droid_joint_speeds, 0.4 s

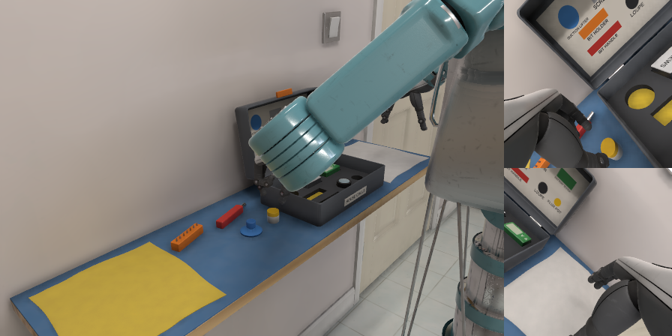R joints -4 53 -16 134 22 -72 45, 368 -289 138, 0 0 -100, 100 0 0, 96, tips 15 -12 123, 21 106 124, 4 106 125. L joints 37 47 -67 113 13 -67 69, 436 199 70, 1 0 -100, -100 0 -1, 25, tips 15 -19 124, 15 -75 125, 6 -43 74. Torso joints 397. Base. Camera -137 835 488, 65 -65 -38, -72 -70 -3

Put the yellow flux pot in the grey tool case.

[0.00, 0.00, 0.00, 0.00, 0.00, 0.00, 0.00, 0.00, 0.000, 0.000, 0.000, 0.000, 0.000, 0.000, 0.000, 0.000, 0.000, -0.06, -0.12, -0.11, -0.31, -0.14, 0.21, 0.06, 0.74, 0.000, 0.000, 0.000, 0.000, 0.000, 0.000, 0.000, 0.000, 0.000, 0.000, 0.000, 0.000, 0.000]
